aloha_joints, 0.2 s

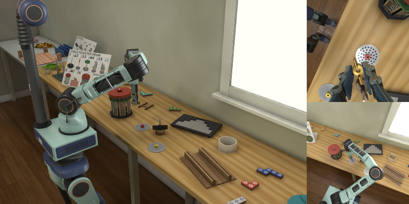R joints 45 63 91 111 116 -81 -68, 458 95 1046, 0 -1 -100, 74 68 -1, 22. Torso joints 428. Base. Camera -462 -1333 1809, 54 73 -42, 80 -60 -2
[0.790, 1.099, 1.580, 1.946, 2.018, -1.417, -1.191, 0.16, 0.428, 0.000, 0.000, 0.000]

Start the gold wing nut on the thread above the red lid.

[0.648, 1.092, 1.567, 1.863, 2.034, -1.431, -1.214, 0.00, 0.428, 0.000, 0.000, 0.000]
